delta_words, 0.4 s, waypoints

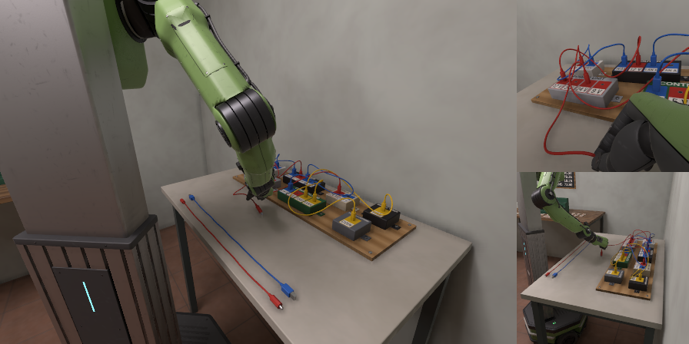R -40 407 809, -52 73 44, 68 4 73, 0, tips 15 41 125, 17 51 125, 6 45 62, -10 43 56. Base. Camera 1258, -1 36 93, 100 2 0

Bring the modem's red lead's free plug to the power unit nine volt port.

R left 25 down 30 away 27 tipaway 2 cw 3 tipright 3t501513495i502488495m500500500r500499501 B500500500
